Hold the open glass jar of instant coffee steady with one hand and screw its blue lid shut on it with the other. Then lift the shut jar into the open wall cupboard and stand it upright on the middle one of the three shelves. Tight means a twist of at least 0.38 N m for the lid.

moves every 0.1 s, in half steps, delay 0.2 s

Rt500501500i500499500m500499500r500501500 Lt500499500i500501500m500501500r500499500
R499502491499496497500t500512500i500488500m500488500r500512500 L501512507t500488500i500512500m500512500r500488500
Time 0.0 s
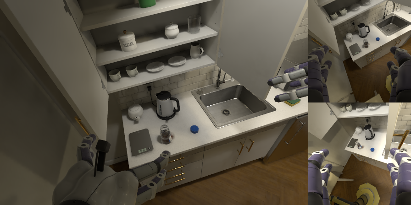C542 R610603371433562541570534563202t529383735i529616735m471616735r471384735e742629381 L463604309503562578595521479202t529617735i529383734m471383734r471617734e410650203

R498504478499488491500 L501528518503502497500i500512500m500512500r500488500
R496514462501476483500t500510499i500489499m500489499r500511499 L501552535504504495500t500489500i500511500m500511500r500489500
R492524447503464477500t500506499i500490499m500490499r500510499 L500574548507504494500t500494500i500511500m500511500r500489500
R488538445508454475500t500505500i500489500m500489500r500511500 L502588557509506493500t500495500i500511500m500511500r500489500
R486552449513446475500t500506500i500488500m500488500r500512500 L504590558510508491500t500495500i500511500m500511500r500489500
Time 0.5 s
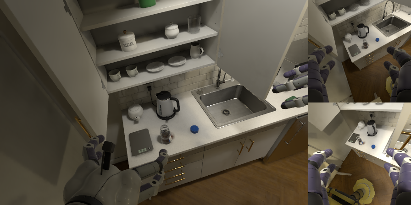C542 R610605364434568532564527572181t529396734i529603735m471603735r471397735e740628382 L463612315505561579596520478181t529604735i529397735m471397735r471603735e408655202

R484570459521438476500t500508500i500488500m500488500r500512500e476530531 L503592560510508491500t500493500i500511500m500511500r500489500e487572462
R483584473527432477500t500508500i500488500m500488500r500512500e482544534 L503592562510508491500t500492500i500511500m500511500r500489500
R484596487532432481500t500508500i500488500m500488500r500512500 L503592560511508489500t500492500i500511500m500511500r500489500
R480604501537434485500t500508500i500488500m500488500r500512500 L501594561511508489500t500492500i500511500m500511500r500489500
R479608513539436488500t500509500i500488500m500488500r500512500 L503596562511508489500t500491500i500512500m500512500r500488500
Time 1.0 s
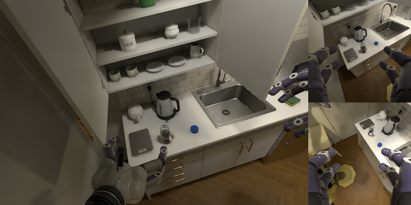C542 R607623352438578513518498598151t529408734i529584734m471584734r471416734e733634389 L465636331513554583595516475152t529593735i529414735m471414735r471586735e404674195

R479604524538444492500t500510500i500488500m500488500r500512500e507576529 L503592562513508490500t500491500i500505500m500505500r500495500e497556466
R481600531536450496500t500510500i500488500m500488500r500512500e519576521 L505590561513508490500t500491500i500505500m500505500r500495500e500552470
R481602535538452496500t500510500i500488500m500488500r500512500e521578517 L503592560513506490500t500491500e499552476
R479602541538456498500t500510500i500495500m500495500r500505500e524576510 L502596564513506490500t500502500i500502500m500502500r500498500e499554487
R477596545535462499500t500510500i500495500m500495500r500505500 L502594564512508492500t500495500i500513500m500513500r500487500e502550490
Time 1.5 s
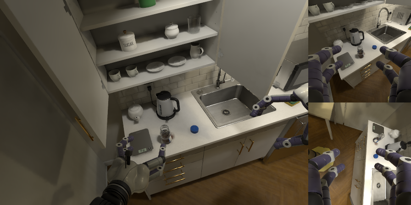C542 R601651357438578509463461584118t529422734i529566734m471566734r471434734e733654398 L466661348523544587595510469127t529579735i529426735m471426735r471574735e403689189

R479592545533466498500t500512500i500497500m500497500r500503500 L503592560512508492500i500501500m500501500r500499500e502552494
R478594549534468501500t500501500i500499500m500499500r500501500 L503596562513506490500
R473592554532474500500t500506500i500488499m500488499r500512499 L500596563513506490500i500499500m500499500r500501500
R475590555532478500500t500505500i500499500m500499500r500501500 L505594561512506492500t500499500i500497500m500497500r500503500
R472590558532480502500t500509499i500491499m500491499r500509499 L503596560510504491500
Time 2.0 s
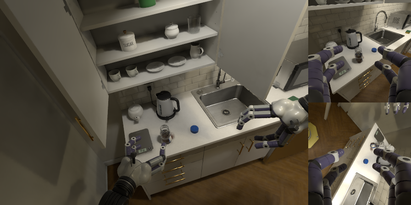C542 R594678370435575512438438548099t529435734i529560734m471560734r471440734e740675399 L467686366533533588593506464117t529573735i529430735m471430735r471570735e404703189

R472586558530482501500t500503500i500505500m500505500r500495500 L505594562510504491500
R472584562528486501500 L505596562512504492500e512562529
R468582562527490503500i500505501m500505501r500495501e520542489 L505598561512504492500e515566532
R465582564525492502500 L503598560512504492500e520574534
R467578564523496501500 L504598558510504491500
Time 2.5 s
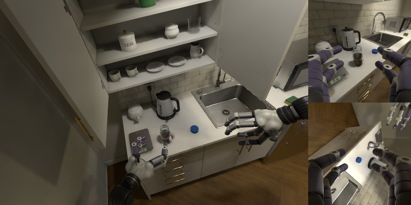C542 R586701386432571519431429516090t529442734i529558734m471558734r471442734e746691398 L469710382540522589591503458118t529572735i529428735m471428735r471572735e406719196

R464578567520502499500 L504598558509504493500
R459574568516506498500 L505594556509502493500
R457568569512510496500 L504580547507500494500
R451566571510516496500 L504564536504500495500
R447564571504522495500 L502538522503498497500
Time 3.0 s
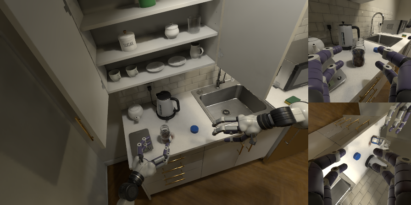C542 R575722404432567530430429501091t529441734i529559735m471559735r471441735e743702398 L471735398547511587588500452118t529572735i529428735m471428735r471572735e415744208

R442560571499528493500 L500516511
R437550574491534490500
R433542574484540487500
R435534568477542486500
R436524560475544487500 L499500497
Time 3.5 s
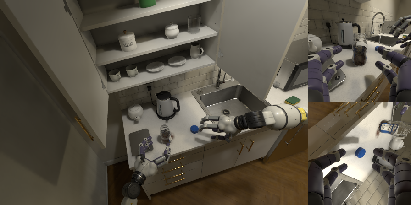C542 R560738424445573541427435519091t529441734i529558735m471558735r471441735e721710406 L472741402547508588588500453118t529572735i529428735m471428735r471572735e421755212

R449512546476538490500
R464504529482528492500
R480500518490518498500
hold
hold
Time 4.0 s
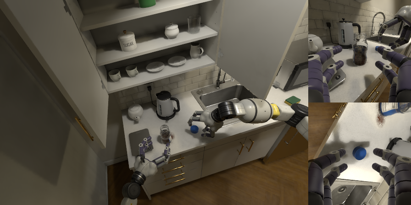C542 R548744436466587536432451554091t529442734i529558735m471558735r471442735e690708412 L472741402547508588588500453118t529572735i529428735m471428735r471572735e421754212

hold
R499498502
R498500504498502499500t500505500i500495500m500495500r500505500 L503502503t500495500i500505500m500505500r500495500
R497504507492500492500 L511506515
R491510511486500488500t500505500i500495500m500495500r500505500 L519512532
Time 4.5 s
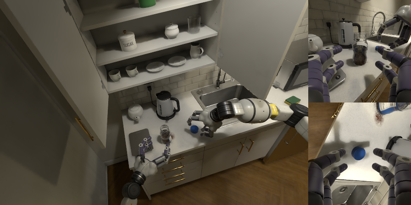C542 R547744436466587537433450555091t529442734i529558735m471558735r471442735e688708412 L472741402547509588588500453118t529572735i529428735m471428735r471572735e420753212

R485518520481500483500t500505500i500495500m500495500r500505500 L527518550t500495500i500505500m500505500r500495500
R484520524477500477500t500505500i500495500m500495500r500505500 L533518561i500505500m500505500r500495500
R482520523475500477500t500505500i500495500m500495500r500505500 L536518565t500495500i500505500m500505500r500495500
R483520521477500477500t500505500i500495500m500495500r500505500 L531516556t500495500i500505500m500505500r500495500
R485518520481500479500t500505500i500494500m500494500r500506500 L525510545t500495500i500505500m500505500r500495500e508492542
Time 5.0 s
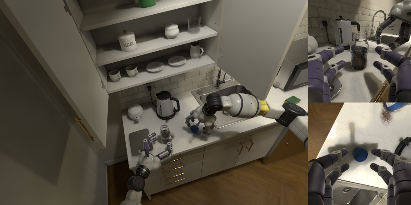C542 R545749440480596521427471562075t529450734i529551735m471551735r471449735e676704412 L479745413548508587588500452102t529564735i529436735m471436735r471564735e424757222

R487520516483502482500t500505500i500494500m500494500r500506500e432466491 L516508535t500495500i500505500m500505500r500495500
R488524514487502484500t500505500i500494500m500494500r500506500e446462491 L513506525t500495500i500505500m500505500r500495500
R490528513490502487500t500505500i500494500m500494500r500506500 L509506519t500495500i500505500m500505500r500495500
R494532508t500505500i500494500m500494500r500506500 Lt500494500i500505500m500505500r500495500
R498528504503500499500t500505500i500494500m500494500r500506500 Lt500494500i500505500m500505500r500495500
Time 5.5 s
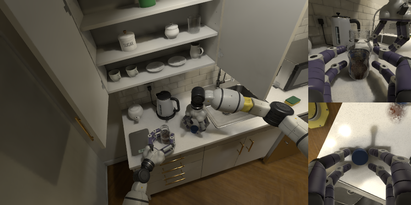C542 R542755444498600501424498565059t529458734i529542735m471542735r471458735e656696409 L484748424548508588588500452088t529556735i529443735m471443735r471557735e428758234

R504516502t500505500i500494500m500494500r500506500 L501498498t500494500i500505500m500505500r500495500
Rt500505500i500494500m500494500r500506500 Lt500494500i500505500m500505500r500494500
R500502500t500505500i500494500m500495500r500506500 Lt500494500i500506500m500506500r500494500
R500502500500500500500t500505500i500495500m500494500r500505500 Lt500499500i500501500m500501500r500494500
Rt500499500i500499500m500494500r500501500 Lt500498499i500502499m500502499r500498499
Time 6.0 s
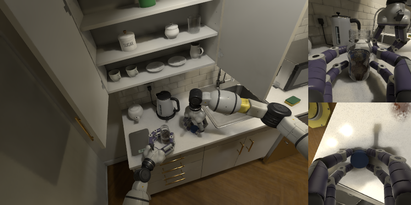C542 R542759444500600500424500565043t529466734i529534735m471534735r471466735e652697409 L485748425547508588588500453074t529549735i529449735m471449735r471550735e428757235

Rt500505498i500491497m500492497r500508497 Lt500488497i500517496m500517496r500485496
Rt500514495i500478492m500480492r500522492 Lt500477494i500531492m500531492r500471492
Rt500524491i500466486m500468486r500535486 Lt500471491i500539488m500539488r500462488
Rt500521493i500470489m500472489r500532488 L500500500t500472492i500538489m500538489r500463489
Ri500470489
Rt499521492i500467487m500471488r500533487
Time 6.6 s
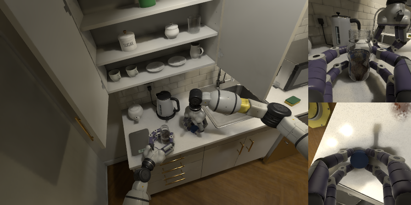C542 R542759444500600500424500565035t530469734i529531734m471528733r471469734e652697409 L485748425547508588588500453070t529547735i529451734m471451734r471547734e428757235

Rm500470488
Ri500466487m500469488r500534487
Rt499522491i500465486r500535486
R500496500t499523491m500468487 L498496499
R499482497500498500500 L500480496499502502500
R496466490502492501500 L501464483500504504500
R481458462504482500500e498462499 L508452449501508509500
R467462434506474500500e494456500 L513456417500510511500
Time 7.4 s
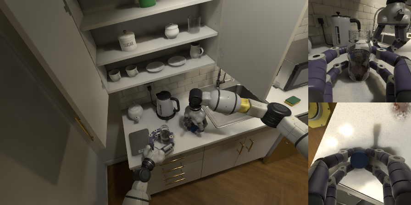C542 R542758444500600500424500565034t530470733i529530734m471528733r471470734e652697409 L485747424547509588588500452070t529547734i529451734m471451734r471546734e428756235

R454466416506474502500e486466497 L516468398498510510500e476476460
R456470413501478503500 L518486393499510508500e467476417
R457474415498480504500 L522500394500510506500e469476412
R456474413498480506500 L520508394500510506500e480488412
R456476408498482506500 L524522395498512506500e489498416
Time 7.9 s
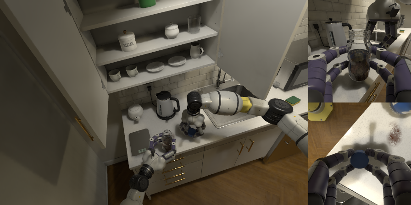C542 R533749428497600505412495548034t530470733i529530734m471528733r471470734e650688408 L488739403552514584585507447070t529547734i529451734m471451734r471546734e418747219

R457478411498484504500 L524534400500512506500e495500418
R456478408497482503500 L524546404500510506500
R456478408496482505500 L523554412498508504500
R459480410498482506500 L524564421498508504500
R460482408498482506500 L523568427498510504500
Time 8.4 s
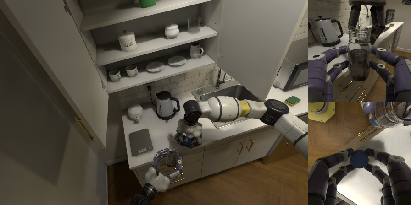C542 R521742403492600505406491532033t531471733i529530734m471528733r471471733e643687406 L494746375555518581581512443070t529547734i529451734m471451734r471546734e414743194

R460482408498480506500 L518566440497508503500
R463484407498480506500 L516558455497506503500
R469488407498478506500 L513548469
R474492411498478506500 L507536477499504502500
R483496421498478506500 L503518488
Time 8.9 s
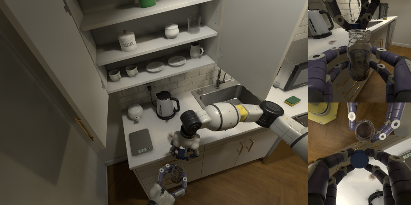C542 R511737378486599503402485515033t531471733i529530734m471528733r471471733e633685402 L500763357558521579578514439070t529547734i529451734m471451734r471546734e417746178

R491502433498478506500
R503506451498478504500
R509508467497482501500i501466486m501468487r501534486
R506506485497490501500i501466486m501469487r501534486
R502504496i501466486m501469487r501534486
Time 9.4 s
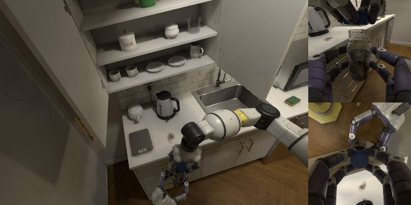C542 R507737358481598501402481494033t531471733i529530734m471528733r471471733e628686399 L501768354559521578577515437070t529547734i529451734m471451734r471546734e419749176

Ri501466486m501469487r501534486
Ri501466486m501469487r501534486
R500500500498500499500i501466486m502469487r501534486
R496502498i502466486m502469487r502534486
R493504497i502466486m502469487r502534486
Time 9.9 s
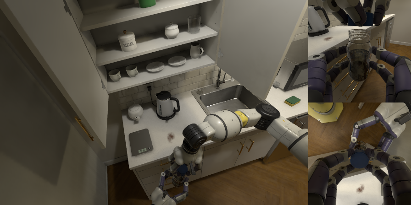C542 R507738356481598499402481490033t531471733i529530734m471528733r471471733e629687400 L501768354559521578577514437070t529547734i529451734m471451734r471546734e419749176

R492508494i502466486m502469487r502534486
R495510496i502466486m502469487r502534486
R498510499502500501500i502466486m502469487r502534486
R498510499i502466486m502469488r502534486
R498510499i502466486m502469488r502534486
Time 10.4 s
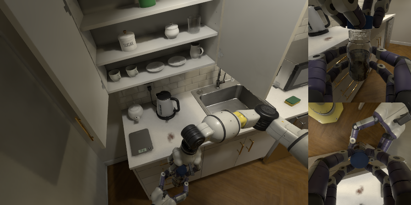C542 R506739355481598498402481490033t531471733i529530734m471528733r471471733e627688399 L501768354559521578577514437070t529547734i529451734m471451734r471546734e419749176

R498512499i502466486m502469488r502534486
R498512499i502466486m502469487r502534486
R498510499t498523491i502466486m502469488r502534486
R498510499i502466486m502469488r502534486
R498510499i502466486m502469488r502534486
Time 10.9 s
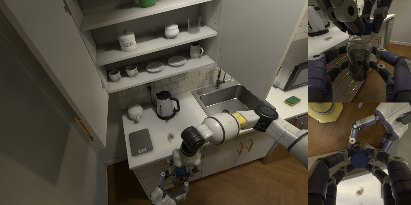C542 R505742355481598499402481490033t531471733i529530734m471528733r471471733e627689399 L501768354559521578577514437070t529547734i529451734m471451734r471546734e419749176

R498512499i502466486m502469488r502534486
R498510499i502466486m502469488r502534486
R498510499i502466486m502469488r502534486
R498506499i502466486m502469488r502534486
R500500500i503466486m503469488r503534486 L500498500
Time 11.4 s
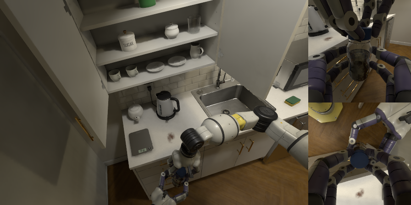C542 R505745355481598499402481490033t531471733i529530734m471528733r471471733e627691399 L501768354559521578577514437070t529547734i529451734m471451734r471546734e419749176

Ri503466486m503469488r503534486
Ri503466486m503469488r503534486
Ri503466486m503469488r503534486
Ri503466486m503469488r503534486
Ri503466486m503469488r503534486
Ri503466486m503469488r503534486
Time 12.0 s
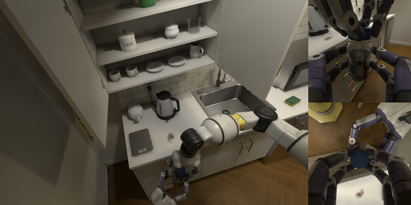C542 R505745355481598499402481490033t531471733i529530734m471528733r471471733e627691399 L501769354559521578577514437070t529547734i529451734m471451734r471546734e419749175

R500500500497512501500t497523491i503466486m503469488r503534486
R500502500494530500500i503466486m503469488r503534486
R500504500491546501500i503466486m503469488r503534486
R498504499489556500500i503466486m503469487r503534486
R500504500487560499500i503466486m503469487r503534486
R500502500487564499500i503466486m503469487r503534486
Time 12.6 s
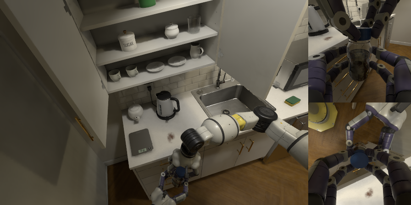C542 R505746355480598499403481516034t530471733i529530734m471528733r471471733e627691399 L501769354560521577577514437070t529547734i529451734m471451734r471546734e419749175

R500502500487564501500i503466486m503469487r503534486
R501502498487564501500i503466486m503469487r503534486
R501504498487564499500i503466486m503469487r503534486
R500504500487562499500i503466486m503469487r503533486
R500502500487562501500i503466486m503469487r503533486
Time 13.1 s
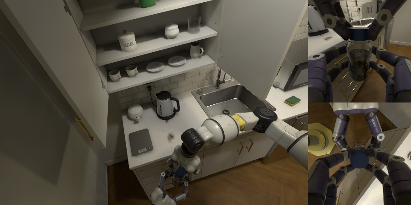C542 R505746355481598499431487571034t530471733i529530734m471528733r471471733e627693399 L501769354560521577576514437070t529547734i529451734m471451734r471546734e419749175

R500502500487562501500i503466486m503469487r503534486
R500502500487562499500i503466486m503469487r503533486
R499502497487562499500i504466487m504469488r504533487
R501500498487564499500i504466487m504469488r504533487
R501500498487564499500i504466486m504469487r504533486
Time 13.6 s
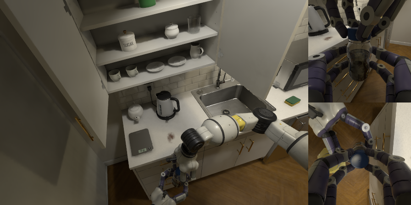C542 R505746355481598499483498598034t530471733i529530734m471528733r471471733e627694399 L501769354560521577577514437070t529547734i529451734m471451734r471546734e419749176

R500502500487562499500i504466486m504469487r504533486
R500502500487562499500i504466486m504469487r504533486
R500502500487562501500i504466486m504469487r504533486
R500502500487562501500i504466486m504469487r504533486
R500502500487562499500i504466486m504469488r504533486
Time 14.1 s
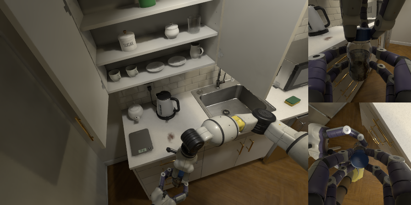C542 R505746355481598499543509590034t530471733i529530734m471528733r471471733e626695399 L501769354560521577576514437070t529547734i529451734m471451734r471546734e419749175

R499502497487562499500i504466486m504469488r504533486
R499500497487562499500i504466486m504469488r504533486
R501500498487562499500i504466486m504469488r504533486
R500502500487562499500i504466486m504469488r504533486
R500502500487562499500i504466486m504469488r504533486
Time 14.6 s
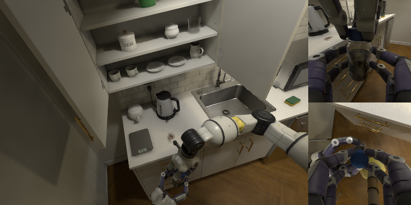C542 R505746355480598499586518548034t530471733i529530734m471528733r471471733e626697398 L501769354560522577576514437070t529547734i529451734m471451734r471546734e419749175

R500502500487562499500i504466486m504469488r504533486
R498502499487562499500i504466486m504469488r504533486
R498502499487562499500i504466486m504469488r504533486
R498502499487562499500i504466486m504469488r504533486
R499504497487562499500i504466486m504469488r504533486
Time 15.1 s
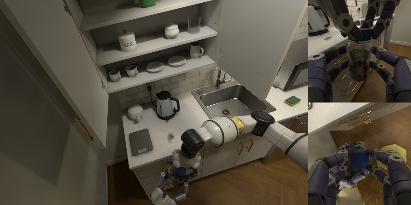C542 R505746355481598499597519488034t530471733i529530734m471528733r471471733e626699398 L501769354560522577576514437070t529547734i529451734m471451734r471546734e419749176

R499504497487564499500i504466486m504469488r504533486
R498502499487560499500i504466486m504469488r504533486
R498502499487560499500t497523490i504466486m504469488r504533486
R500504500489552500500i504466486m504469488r504533486
R501504498491540501500i504466487m504469488r504533487
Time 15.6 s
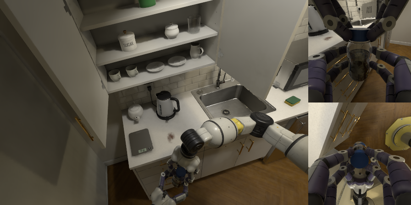C542 R505746355481598499573514433033t530471733i529530734m471528733r471471733e625701397 L501769354560522577577514437070t529547734i529451734m471451734r471546734e419749175

R499504497494534500500i504466487m504469488r504533487
R498504499494530500500i504466487m504469488r504533487
R498504499494530500500i504466487m505469488r504533487
R498504499494530500500i504466487m505468488r504533487
R498504499494530500500i505466487m505468488r505533487
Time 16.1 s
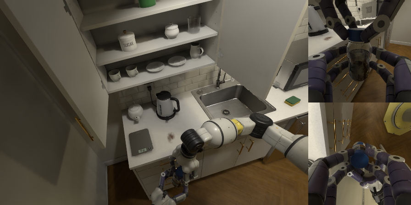C542 R505746355481598499543507410034t530471733i529530734m471528733r471471733e625703397 L501769354560522577576514437070t529547734i529451734m471451734r471546734e419749175

R499504497494532500500i505466487m505468488r505533487
R501506498494532500500i505466486m505468487r505533486
R500504500494532500500i505466486m505468487r505533486
R498504499494530500500i505466486m505468487r505532487
R498506499496522500500i505466486m505468487r505532487
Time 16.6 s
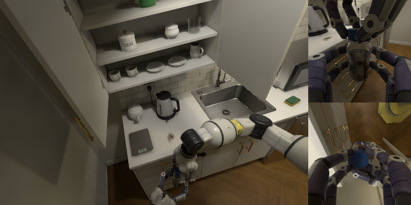C542 R505746355481598499516502401034t530470733i529530734m471529733r471472733e624704397 L501769354561522577576514436069t529546734i529451734m471451734r471546734e419750176

R500500500500500500500i505466486m505468487r505532487 L500498500500500500500
Ri505466486m505468487r505532487
Ri505466486m505468487r505533487
Ri505466486m505468487r505533487
Ri505466486m505468487r505533487
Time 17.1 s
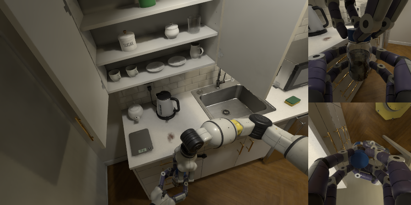C542 R504746355481598499508500400034t530471733i529530734m471529733r471471733e624704396 L501769354561522576575514436069t529546734i529451734m471451734r471546734e419750177

Rt498522491i505467487m505469488r505531487
Rt499511496i502484495m502485495r502515495
R501498498t500499500i500500501m500500501r500500501e505484504
R500496500t500498500i500502500m500502500r500498500e510470508
R500496500t499496500i500504500m500504500r500496500e510468508
R502490501t499488501i500512500m500514500r500487500
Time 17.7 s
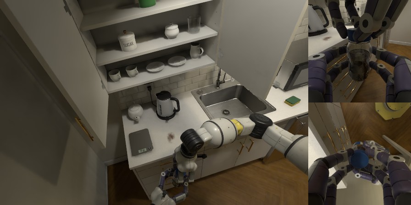C542 R505746355481598499509500400036t531469733i529531734m471529734r471470734e624703397 L501769354561522576575514436069t529546734i529451734m471451734r471546734e419750176

R504476500t499483501i500516500m500518500r500483500
R511464500501500503500t500488501i500512500m500514500r500487500 Lt500474493m500539488r500465490
R516464502506500507500t500496500i500505500m500505500r500495500
R535474510513502512500t500501500
R560488518518502518500i500499500
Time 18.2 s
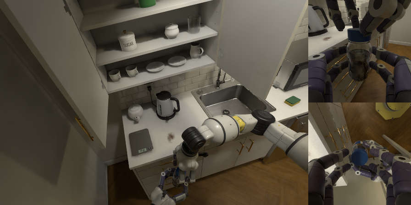C542 R506740355479598500509502400068t530453734i529547734m471547734r471453734e626697398 L501769354561522576575514436069t529546734i529451734m471451734r471546734e419750176

R579498524519502521500 L501484507
R591504525519502521500 L501464518500498500500
R587506521518502518500 L500438532500496500500
R575508513515502515500 L497418544
R557506508511502509500 L496404550501496498500
